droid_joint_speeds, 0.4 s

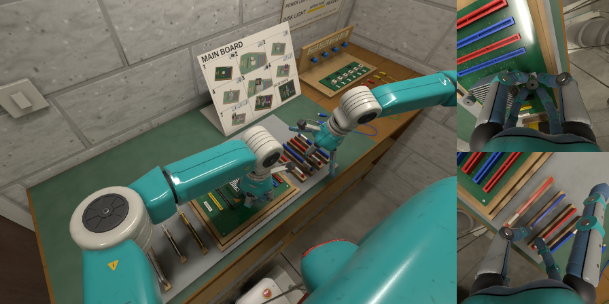R joints 49 81 -54 135 -106 72 -25, 369 -285 959, 24 14 -96, 6 -99 -13, 13, tips 0 -14 123, 95 0 110, 0 13 123, -90 0 114. L joints 88 13 -79 91 -94 84 -59, 361 -57 944, 0 0 -100, -89 -45 0, 23, tips 0 18 123, 19 0 123, 0 -18 123, -18 0 123. Torso joints 479. Base. Camera 158 162 1521, 51 -35 -79, -58 -81 -2

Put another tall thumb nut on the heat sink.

[0.00, 0.00, 0.00, 0.00, -0.01, 0.00, 0.00, 0.90, 0.000, 0.000, 0.000, 0.000, 0.000, 0.000, 0.000, 0.000, 0.000, 0.000, 0.000, 0.000, -0.09, -0.02, 0.09, 0.00, -0.09, 0.10, 2.21, 0.80, 0.000, 0.003, 0.000, 0.000, 0.000, 0.000, 0.000, 0.000, 0.000, 0.000, 0.000, 0.000, 0.002, 0.000, 0.000, 0.000]
